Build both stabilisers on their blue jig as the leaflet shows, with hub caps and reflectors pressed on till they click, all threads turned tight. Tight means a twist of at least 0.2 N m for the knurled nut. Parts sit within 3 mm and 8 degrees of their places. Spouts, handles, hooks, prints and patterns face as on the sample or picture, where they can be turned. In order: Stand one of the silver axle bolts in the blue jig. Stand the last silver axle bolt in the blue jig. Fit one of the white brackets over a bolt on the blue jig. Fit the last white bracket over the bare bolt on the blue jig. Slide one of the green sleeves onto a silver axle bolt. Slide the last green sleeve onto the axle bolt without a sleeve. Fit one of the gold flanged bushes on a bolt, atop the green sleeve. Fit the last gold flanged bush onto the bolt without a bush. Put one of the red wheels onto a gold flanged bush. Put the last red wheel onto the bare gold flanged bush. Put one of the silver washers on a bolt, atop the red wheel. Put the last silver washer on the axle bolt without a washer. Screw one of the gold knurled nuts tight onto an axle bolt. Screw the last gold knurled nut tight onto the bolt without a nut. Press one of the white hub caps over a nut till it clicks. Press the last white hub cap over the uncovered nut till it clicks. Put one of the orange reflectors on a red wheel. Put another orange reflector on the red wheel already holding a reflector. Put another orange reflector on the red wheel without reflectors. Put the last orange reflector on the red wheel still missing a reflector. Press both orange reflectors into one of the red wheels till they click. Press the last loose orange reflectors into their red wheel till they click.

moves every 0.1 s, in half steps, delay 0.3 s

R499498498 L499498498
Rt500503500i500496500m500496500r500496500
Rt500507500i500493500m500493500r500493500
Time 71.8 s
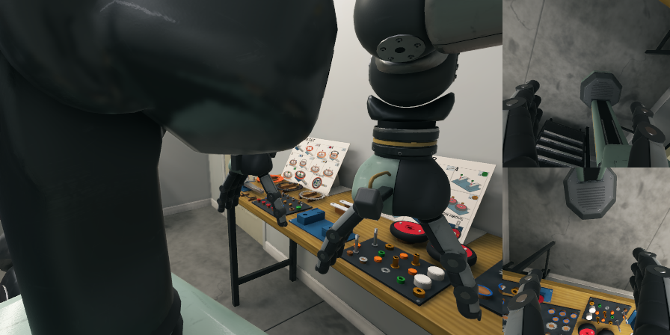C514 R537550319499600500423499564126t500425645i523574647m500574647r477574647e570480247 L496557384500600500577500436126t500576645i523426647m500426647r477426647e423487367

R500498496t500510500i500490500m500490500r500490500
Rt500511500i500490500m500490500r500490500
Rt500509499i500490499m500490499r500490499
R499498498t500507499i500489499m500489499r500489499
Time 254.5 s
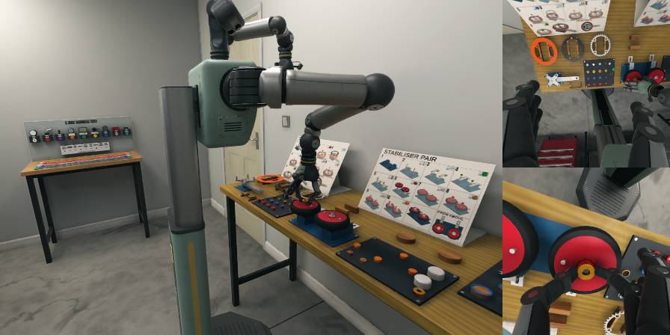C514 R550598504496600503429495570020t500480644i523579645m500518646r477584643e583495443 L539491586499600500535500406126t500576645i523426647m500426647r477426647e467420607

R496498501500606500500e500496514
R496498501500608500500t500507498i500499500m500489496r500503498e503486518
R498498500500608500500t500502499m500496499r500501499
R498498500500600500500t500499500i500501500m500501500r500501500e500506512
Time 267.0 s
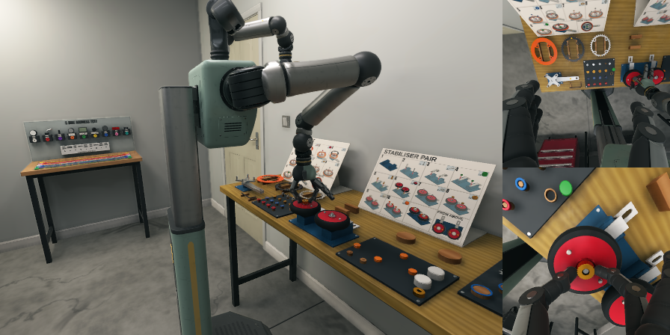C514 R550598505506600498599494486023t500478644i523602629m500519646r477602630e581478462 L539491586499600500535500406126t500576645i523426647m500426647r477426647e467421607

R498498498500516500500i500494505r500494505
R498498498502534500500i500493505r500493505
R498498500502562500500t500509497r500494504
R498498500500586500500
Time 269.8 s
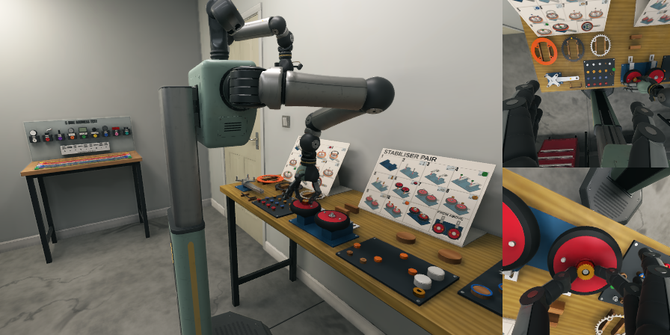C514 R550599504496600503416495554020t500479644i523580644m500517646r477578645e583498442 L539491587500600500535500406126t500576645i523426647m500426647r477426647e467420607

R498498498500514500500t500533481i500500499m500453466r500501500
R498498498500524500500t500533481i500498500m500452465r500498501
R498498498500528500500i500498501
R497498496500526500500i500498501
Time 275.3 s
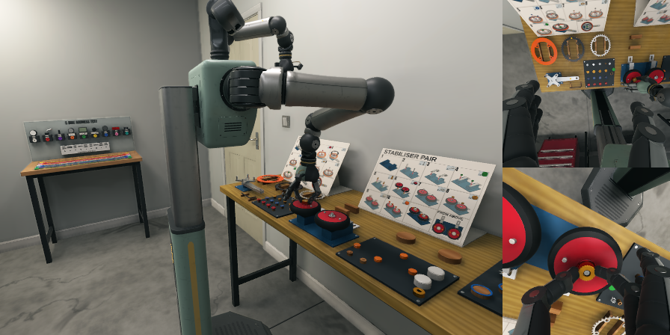C514 R550599504496600502414495551018t500482644i523578645m500518646r477581644e583498442 L539491586499600500535500406126t500576645i523426647m500426647r477426647e467420607

R500514498500506500500
R499518496500508500500
R499522496500512500500
R499522496500518500500
R497522496498524502500
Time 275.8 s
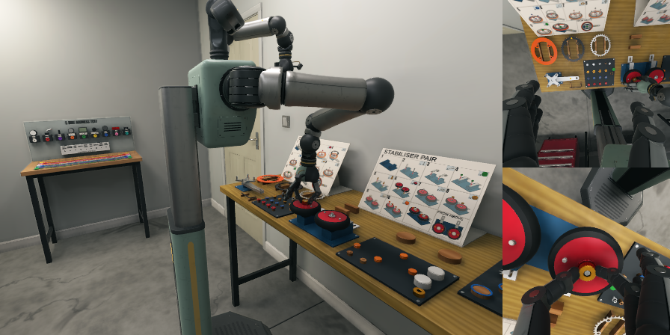C514 R550599504496600502415495553018t500483643i523578645m500518646r477577645e583498442 L538490586500600500535500406126t500576645i523426647m500426647r477426647e467420607

R497522496498528502500
R497522496500530500500
R497522496500532500500
R497522496498530502500e500512498
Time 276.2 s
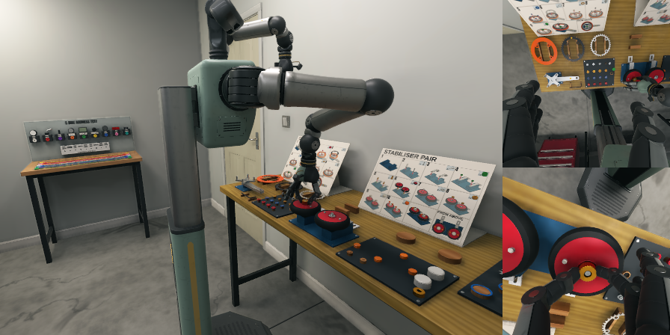C514 R551599504496600503422495562018t500484643i523578645m500519646r477577645e583499441 L538491586500600500535500406126t500576645i523426647m500426647r477426647e467420607

R497522496498520502500
hold
hold
R497522496500516500500
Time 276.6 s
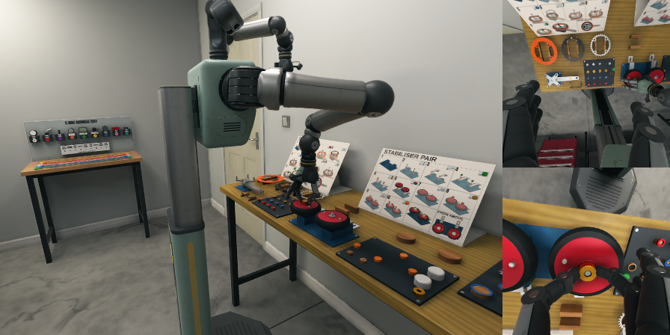C514 R550599504497600504434495575017t500484642i523578645m500519646r477577645e583500440 L538491586500600500535500406126t500576645i523426647m500426647r477426647e467420607

R497522496500528500500
R497522496498532500500
R497522496498532502500
R497520496500522502500
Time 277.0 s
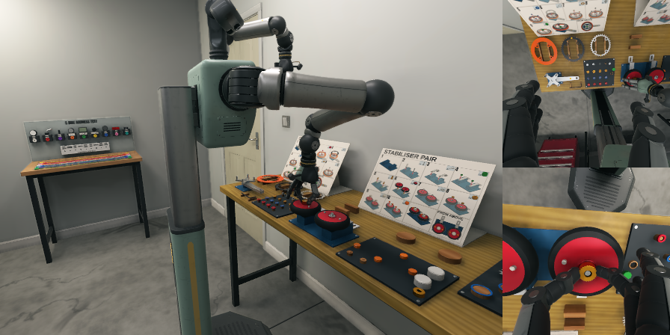C514 R550599504497600504441495581017t500484642i523578645m500519645r477577645e583500440 L538491586500600500535500406126t500576645i523426647m500426647r477426647e467420607

hold
hold
R498520498498498500500t500524488m500460477
R500518498498492500500t500508497m500485495
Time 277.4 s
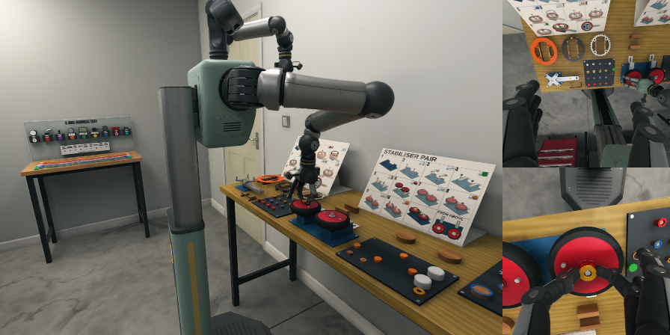C514 R550599504498600505457495590017t500484642i523578645m500519646r477577645e583501440 L539491586500600500535500406126t500576645i523426647m500426647r477426647e467420607

R500512498500494500500t500499500m500500501
R500506498
R498500498t500499500m500500501
R498494498t500499500m500500499
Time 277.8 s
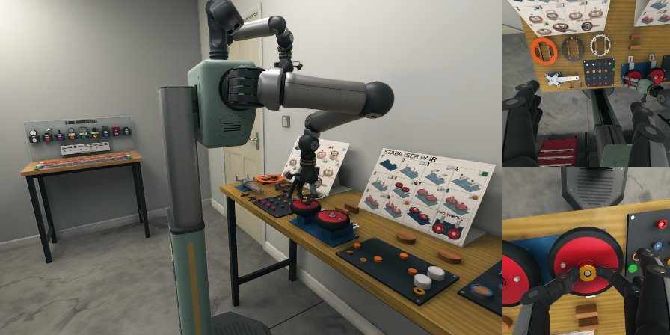C514 R550599504498600504453495588018t500483642i523578645m500519646r477577645e583501440 L539490586500600500535500406126t500576645i523426647m500426647r477426647e467420607

R498494498t500498500m500502499
Rt500498500
Rt500498500
Rt500499500
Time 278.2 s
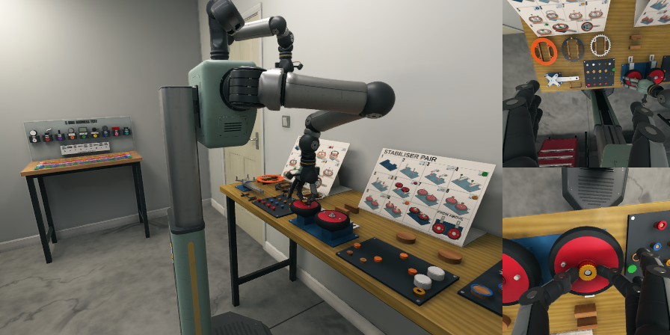C514 R551599504498600504453495588023t500481643i523578645m500522647r477577645e583501440 L539491586499600500535500406126t500576645i523426647m500426647r477426647e467420607

Rt500497501i500512493r500512494
Rt500496502i500514492m500501501r500514492
Ri500514492r500517490
R498502498t500497502i500513491m500501501r500515490
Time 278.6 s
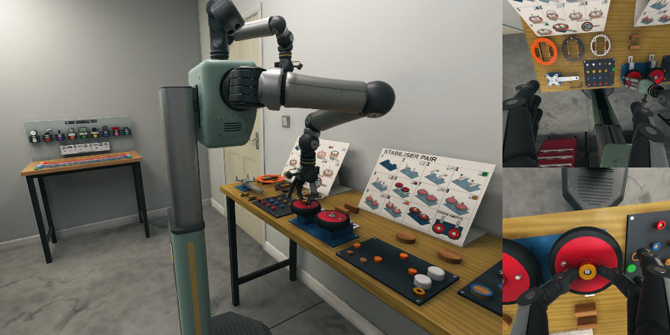C514 R550599504498600505453495588026t500479643i523578645m500523646r477577645e583500440 L539490586500600500535500406126t500576645i523426647m500426647r477426647e467420607

Rt500498501i500511491r500512492
Ri500509493
R500500498t500498501
Rr500502498
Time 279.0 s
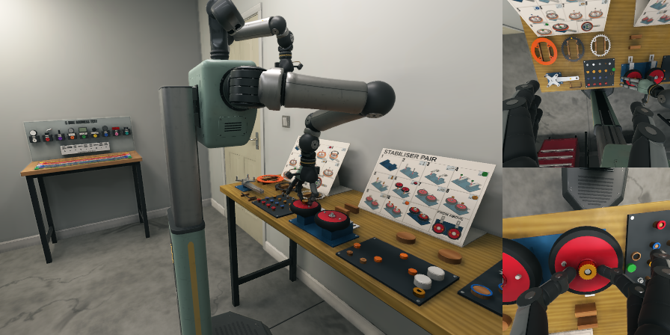C514 R551599504498600504453495588031t500476644i523593637m500524647r477595635e583501440 L539490586499600500535500406126t500576645i523426647m500426647r477426647e467420607

R498500498500492500500t500500501m500499500
R498500500500478500500r500503497
R498500500500464500500
R498500500500452500500r500503497e501490508
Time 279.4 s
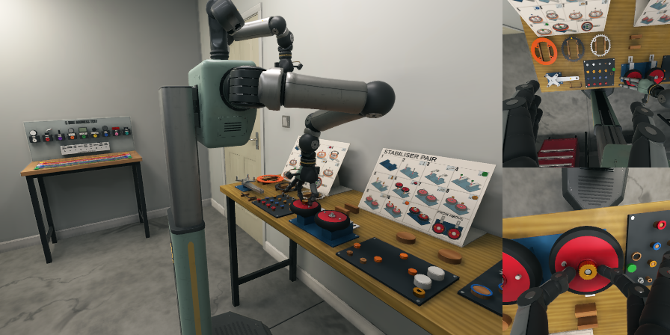C514 R551599504498600504453495588031t500475645i523602629m500524647r477600631e583500440 L539490586500600500535500406126t500576645i523426647m500426647r477426647e467420607

R498500500500446500500t500499500
R498500500500444500500
R498500498500458500500
R498500498500480500500
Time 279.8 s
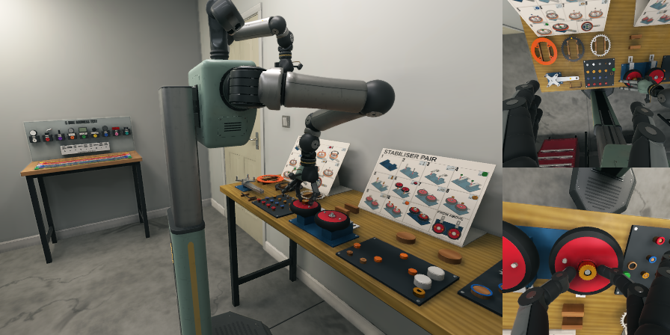C514 R550599504497600503433495574030t500476645i523602630m500523647r477600631e583499441 L539490586499600500535500406126t500576645i523426647m500426647r477426647e467420607

hold
hold
Rt500504500m500496500r500502498
Rt500508500m500493500
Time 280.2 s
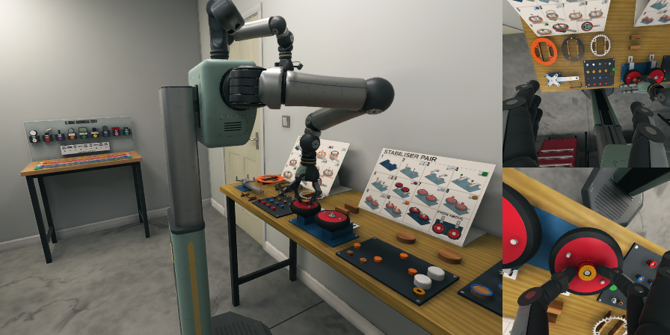C514 R550599504496600502414495550030t500475645i523602630m500523647r477600631e583498442 L539491586499600500535500406126t500576645i523426647m500426647r477426647e467420607

Rt500511500m500490500
Rt500503499m500495499
Rt500512494i500498502m500478490r500501499
Rt500525486i500495504m500460475r500498501
Rt500533480i500492506m500452465r500495504
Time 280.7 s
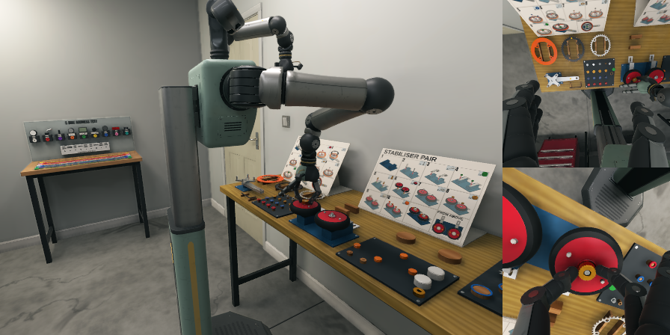C514 R550599504496600502414495551022t500480645i523602630m500520647r477599632e583498442 L539491586499600500535500406126t500576645i523426647m500426647r477426647e467420607

Ri500493506r500494504
Rt500533481i500494505m500452466r500496503
Ri500493505r500497502
hold
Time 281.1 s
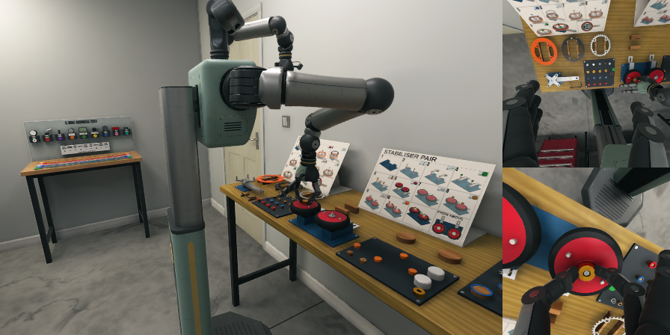C514 R550599504496600502414495550018t500482644i523597634m500518646r477595636e583498442 L539491586499600500535500406126t500576645i523426647m500426647r477426647e467420607

hold
Ri500496502m500452465r500501499
Ri500496503
Ri500495503
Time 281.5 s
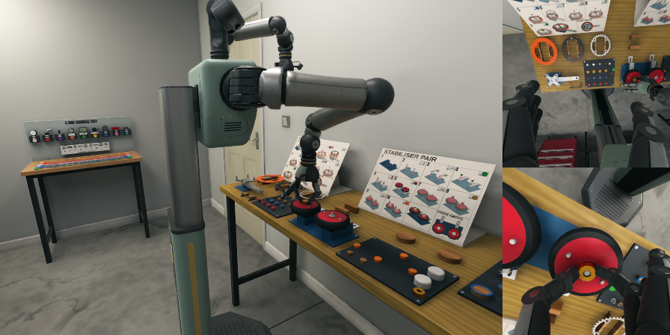C514 R550599504495600502414495550018t500482644i523590639m500518646r477588641e583498442 L539491586499600500535500406126t500576645i523426647m500426647r477426647e467420607

hold
Ri500501499
Ri500501499
Ri500499500
hold
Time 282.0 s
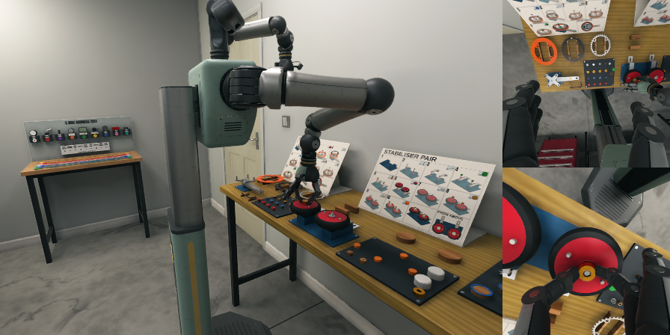C514 R550599504495600502414495550018t500482644i523584643m500518646r477584643e583498442 L539491586499600500535500406126t500576645i523426647m500426647r477426647e467420607

Ri500497502
R498496500i500496502
hold
Ri500499500
R500496498i500499500
hold
Ri500498501
R498500498
R498504498500502500500
R500508498500504500500
